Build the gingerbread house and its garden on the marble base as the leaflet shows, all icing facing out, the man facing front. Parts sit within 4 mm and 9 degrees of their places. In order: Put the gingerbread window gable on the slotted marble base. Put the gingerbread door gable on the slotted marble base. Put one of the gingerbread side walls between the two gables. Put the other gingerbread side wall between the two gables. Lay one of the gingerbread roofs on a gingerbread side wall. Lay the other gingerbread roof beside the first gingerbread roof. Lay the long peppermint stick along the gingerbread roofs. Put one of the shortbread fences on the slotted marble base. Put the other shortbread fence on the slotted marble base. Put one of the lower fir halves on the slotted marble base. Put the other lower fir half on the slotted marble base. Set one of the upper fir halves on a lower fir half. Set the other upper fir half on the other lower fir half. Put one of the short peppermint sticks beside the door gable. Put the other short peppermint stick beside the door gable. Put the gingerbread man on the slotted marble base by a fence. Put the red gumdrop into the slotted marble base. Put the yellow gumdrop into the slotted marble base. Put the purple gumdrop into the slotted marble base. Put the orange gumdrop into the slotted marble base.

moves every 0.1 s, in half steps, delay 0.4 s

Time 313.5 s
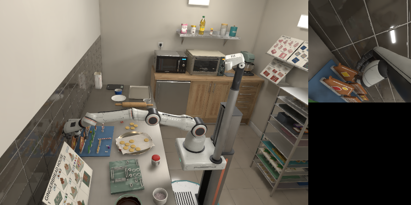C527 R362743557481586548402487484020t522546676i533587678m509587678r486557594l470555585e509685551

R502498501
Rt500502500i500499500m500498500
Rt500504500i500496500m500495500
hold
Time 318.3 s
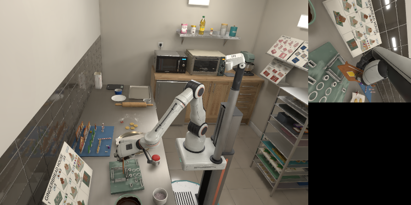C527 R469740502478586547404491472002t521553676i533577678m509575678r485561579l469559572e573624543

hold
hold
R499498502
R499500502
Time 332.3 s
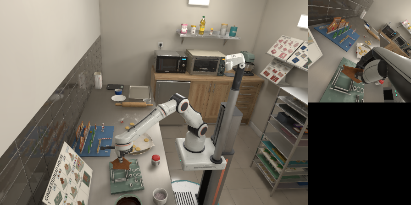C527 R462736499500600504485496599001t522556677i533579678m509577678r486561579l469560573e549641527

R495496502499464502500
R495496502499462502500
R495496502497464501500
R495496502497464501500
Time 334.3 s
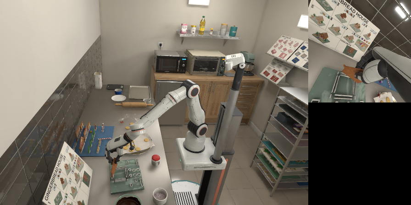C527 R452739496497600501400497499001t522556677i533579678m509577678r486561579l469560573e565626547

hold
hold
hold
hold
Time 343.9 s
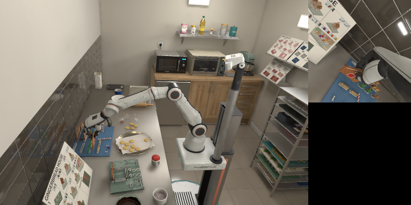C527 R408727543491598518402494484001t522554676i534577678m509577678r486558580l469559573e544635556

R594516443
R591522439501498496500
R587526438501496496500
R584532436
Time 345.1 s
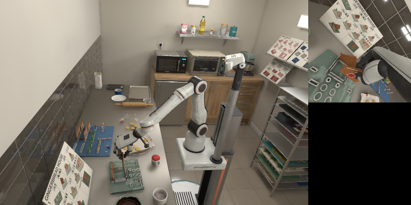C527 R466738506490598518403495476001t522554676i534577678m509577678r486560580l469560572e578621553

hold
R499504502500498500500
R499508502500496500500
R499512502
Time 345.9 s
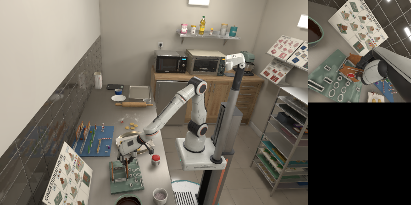C527 R471743500491598518403496474001t522554676i534577678m509577678r486560580l469560572e577622551

R501502503499500502500
hold
R502498501
Rt501508498i499496499m500496498r500501500
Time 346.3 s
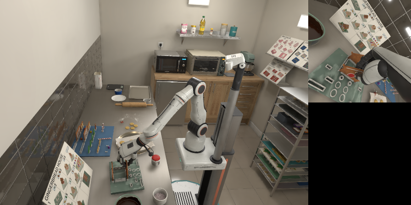C527 R471748500491598518404496474001t522554676i534577678m509577678r486560580l469560572e575623550

Rt500503499i500499499m500499499
Rt500499500i500501500m500501500r500499500
Rt500499500i500501500m500501500r500499500
Rt500498500i500502500m500502500
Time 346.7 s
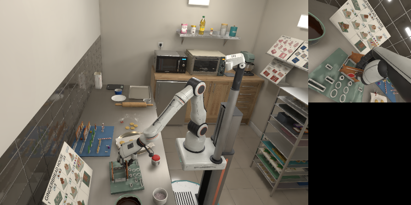C527 R471748500490598518404495474001t522554676i534577678m509577678r486560580l469560572e575623550

Rt500498500i500503500m500502500
Rt500494500i500506500m500507500r500500502l500499502
Rt500495500i500506500r500497504l500500504
Rt500497500r500498508l500498505
Rr500499506l501497508
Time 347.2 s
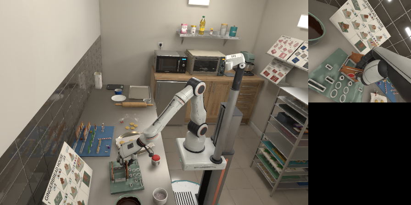C527 R471748500490598518404495474005t521552677i534579678m509579678r486559580l469560572e575623550

R501496503t500499500i500502500m500502500r500500504
R501482503t500494500i500506500m500506500r500500503l501499503
R501464503r500500503l501500502
R501450503r500500503l501500502
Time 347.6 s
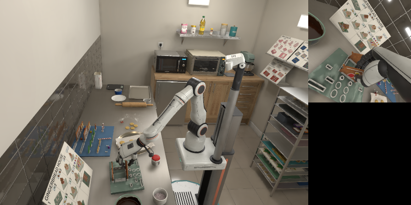C527 R471748500490598518404495474017t521547677i534585678m509585678r486557584l469559576e575623550

R501446503r500500503
R501450503r500500503l500499502
R501458503
R501474503
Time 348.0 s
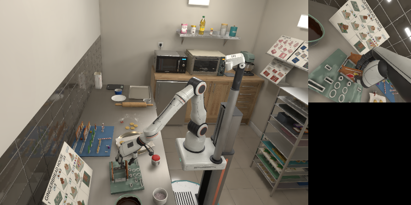C527 R471745500490598518404495474026t521543677i534590678m509590678r486557590l470556582e577622551

hold
hold
Ri500501500
Rt500494501i499509502m499495496
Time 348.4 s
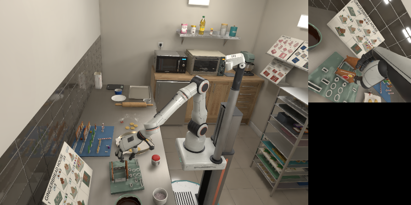C527 R471733500490598518404495474029t521541677i534591678m509591678r486557593l470555585e582621555

Rt500477503i497527504m498479479
Rt500461502i496543502m498471454
Rt501456499i492540498m500480444
Rt501469497i492528495m501492452
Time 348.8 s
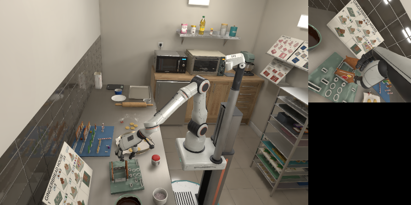C527 R471733500490598518404495474030t521540677i534594678m509590677r486557593l470555585e582621555

Rt500480496i492515496m501500475
Rm501499489
hold
hold
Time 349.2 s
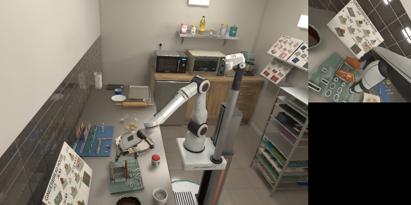C527 R471733500490598518404495474081t521498679i527638680m508562623r486557593l470555585e582621555

R486500520t500503501i500498501
R468502541t500509501i500493500
R453504563500500500500t500511501i500490500
R443504578t500512500i500489499
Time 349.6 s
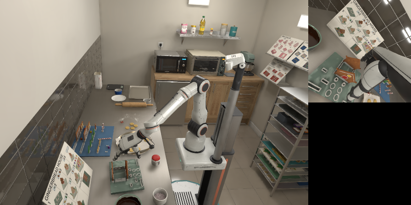C527 R471733500490598518404495474097t521485675i521644678m509562606r486557593l470555585e582621555

R438504585t500511500i500489500
R435504586t500512500i500487500
R435506586501502503500t500513500i500487500
R436506584t500512500i500488500
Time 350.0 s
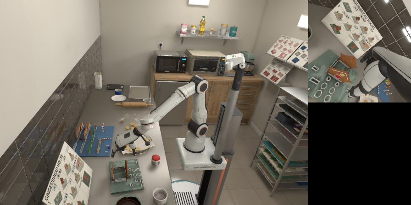C527 R463734510491598518404496474082t521495677i522634678m509561606r486557593l470555585e580621555

R438506585t500511500i500488500
R435504586t500510500i500488500
R436504584t500510500i500488500
R438506585501502503500t500510500i500488500
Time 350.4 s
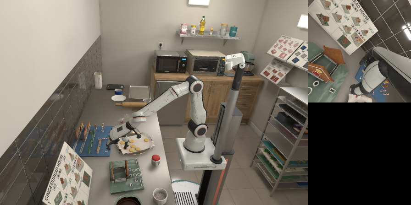C527 R448736530491598518403496474056t521512677i522617678m509561606r486557593l470555585e571623557

R437506587t500510500i500488500
R436506584500502504500t500510500i500488500
R436506584t500511500i500488500
R438508585t500511500i500495500
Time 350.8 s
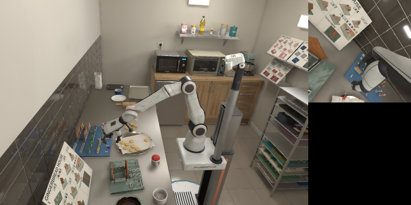C527 R435738546491598518403496475039t521523677i522604678m509561606r486557593l470555585e563625559

R438508585t500511500i500495500
R436508584503502503500t500507500i500499500
R437508582t500502499i500493499m500500499r499500499l501500499
R438510581500502504500t500501500i500498500m500501500r499500500l501500500
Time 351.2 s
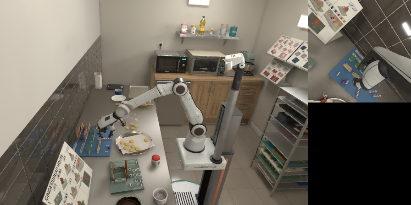C527 R421740564491598518403495476019t521535677i522589678m509561606r486557593l470555585e552630563

R438510581500504504500i500499500
R436510580502504505500t500505499i500498499m500500499r500500499l500500499
R437510578504504506500t500502500i500501500m499500500r500500501l500501500
R436510580504506506500i500499500
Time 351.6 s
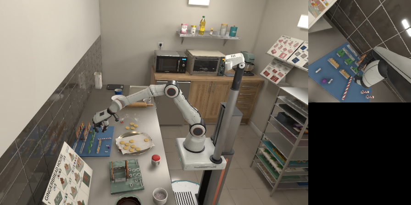C527 R407742583490598519403495476008t522543676i522585678m509561605r486557593l470555584e540638570

R437510578503506508500t500503499i500497499m500500498r500500499l500500499
R435510575503508508500t500508498i501492498m501500495r500500496l501500496
R434512575505510509500t500501500i500503500m500500501r500500501l501500500
R434514573509512510500r500500502
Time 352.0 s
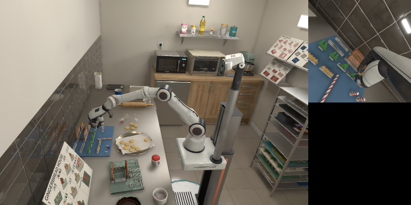C527 R392745601489597521402494479005t522546676i522584678m509562605r486557593l470556584e528650577

R445512558509514510500m500500503
R458508539509512510500i499502501l500500501
R477502519505508509500
hold
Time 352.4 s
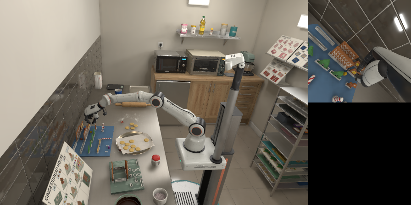C527 R378747618488596524401491485001t522550675i523581677m509562604r486557592l470556583e518668584

hold
hold
hold
hold
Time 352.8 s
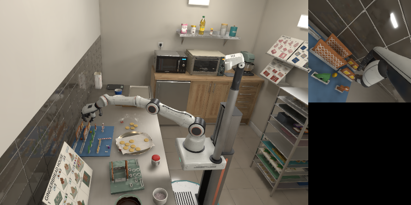C527 R370749626485595529401487492005t521547676i522586678m509562605r486557594l470556585e512683587

R503496497
R504496495
hold
hold
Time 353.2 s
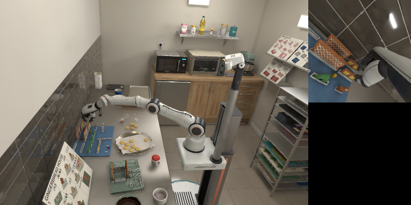C527 R370749626485594529401486492005t521547676i522586678m509562605r486557594l470556585e512683587

hold
R504516500502500501500
R504534500
R504544500
R503536499
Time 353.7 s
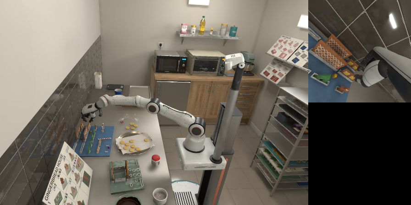C527 R370749625485594529401486492005t521547676i522586678m509562605r486557594l470556585e512682586

R503520499
hold
hold
Rt500502500i501497500
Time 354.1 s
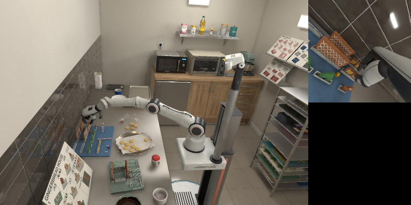C527 R371755625484594530401486492005t521547676i522585678m509562605r486557594l470556585e512683586

Rt500504500i501495500
Ri501495500
Rt500504500i500495500
Rt500503500i500495500
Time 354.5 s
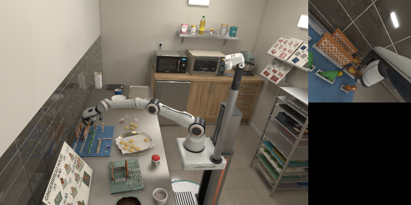C527 R371758625484594530401486492005t521547676i522585678m509562605r486557594l470556585e512684586

Rt499503500i500495500
Rt500504500i501495500
Rt500501500i501497499
Rt501505498i501494497m500500498r500501498l500500498
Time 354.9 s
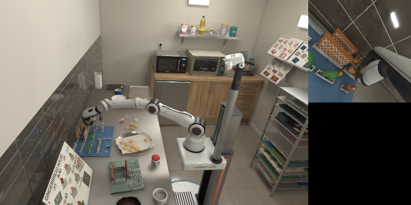C527 R371758625484594530401486492000t522551676i523580678m509562605r486557594l470556585e512684586

Rt501508497i501490496m500499495r500500496l501500496
R503494499t501510497r500500496
R503476499m500500495r500500496l501501496
R505456498m500500495r500500496l501501496
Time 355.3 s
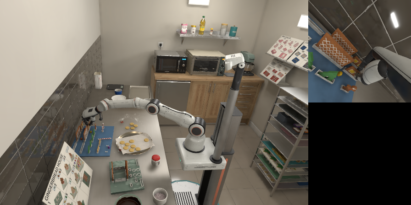C527 R371758625484594530401486492000t521553677i523577679m509562605r486557594l470556585e512684586

R512438496r500500496
R523430492m500500496r500501496l500501497
R537432483m500500496r500501496l500501497
R551444471500500500500
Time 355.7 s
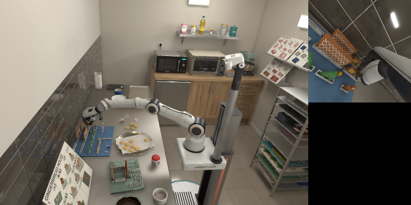C527 R371757625484594530401486492000t522554676i523576678m509561600r486557590l470556581e512683586

R562458452500502500500m500500496r500501496l500501497
R570468433
R572474421499502497500m500501497r499502498l500501498
R572478421500504496500
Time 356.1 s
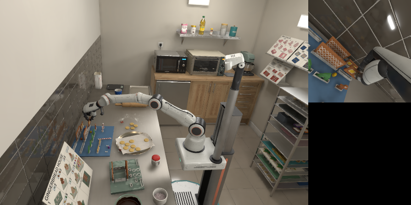C527 R376742623483594530401485492000t522554676i523576678m509562594r486558584l470558576e519665584

R571482421m500502498r499502499l500501499
R572482417
R572484417500502496500
R569484420500504496500
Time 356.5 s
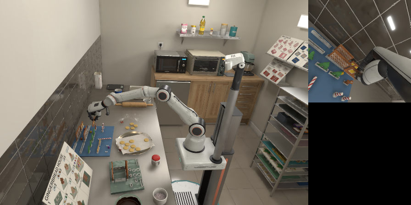C527 R389736611482594530402484493000t522554676i523576678m509562591r486559581l469559573e529649578

R569486420
R570486416499504497500
R568488417499504497500
R568492415500506496500
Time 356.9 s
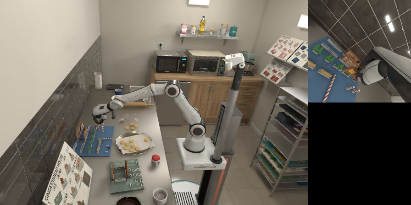C527 R404732593483594531401484494000t522554676i523576678m509564589r486560580l469560572e543636569

R566494415500508496500
R565496412499508497500
R563500413501510498500
R558504413501512496500
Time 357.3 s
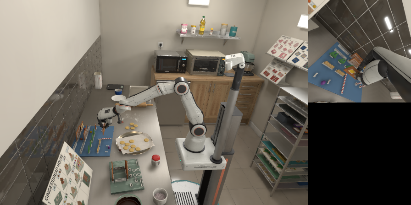C527 R419729575484594531401484497000t522554676i523576678m509564589r486560580l469560572e555628563

R556508408500516496500
R553510409500518496500
R552514407500520496500
R549516405499522497500
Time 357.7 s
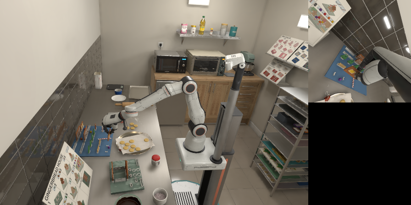C527 R434728554487594532401485504000t522554676i523576678m509564589r486560580l469560572e566624557

R543520408499524497500
R542526407500526496500
R538530405500528496500
R534534404500530496500
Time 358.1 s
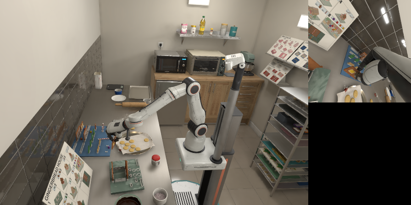C527 R445730537491594533402486516000t522554676i523576678m509564589r486560580l469560572e567624552

R532538405499532497500
R528540408499534497500
R526544409499536497500
R522544414500536496500
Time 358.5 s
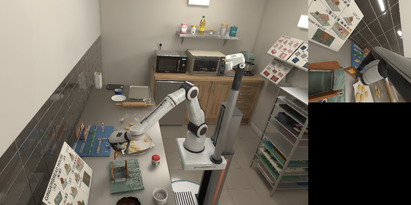C527 R454735517498594533407486534000t522554676i523576678m509564589r486560580l469560572e562628541

R517538431499530497500
R511528451499522497500
R505514476
R502504494498504499500
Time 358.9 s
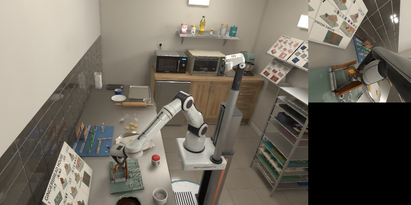C527 R460744496507594532419487557000t522554676i523576678m509564589r486560580l469560572e553640525

hold
R501498503498500499500
R500500500498500499500
R499498502498508499500
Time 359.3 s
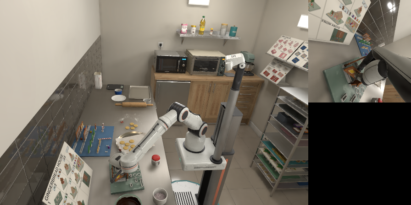C527 R463750485514594530429488569000t522554676i523576678m509564589r486560580l469560572e547651514

R499498502500518500500
R499500504500528500500
R498502506498534499500
R499502508499536497500
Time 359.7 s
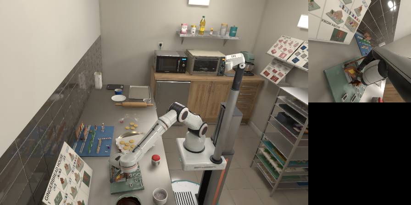C527 R463750485515595529430489571000t522554676i523576678m509564589r486560580l469560572e547652514

R500502506499538497500
R499502504499538497500
R498502506499536497500
R500502506499532497500
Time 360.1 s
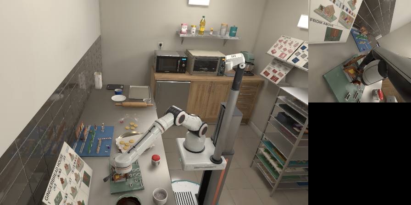C527 R463751485521595524447490584000t522554676i523576678m509564589r486560580l469560572e541659512

R502504505499524497500
R502508505501512498500
R503514503
R503518503
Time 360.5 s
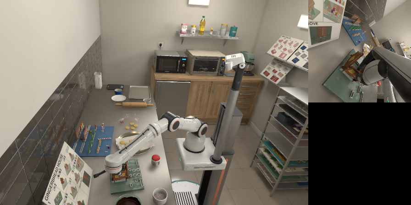C527 R462751485527595518469491595000t522554676i523576678m509564589r486560580l469560572e536667511

R501520503t502509497r500501499
R501512503
hold
hold
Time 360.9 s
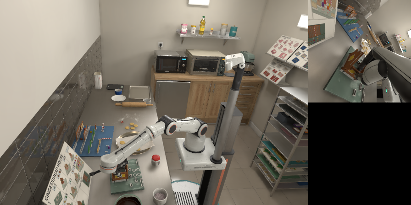C527 R463753485529594515480491598000t522554676i523576678m509564589r486560580l469560572e532673510

hold
hold
hold
R503498503
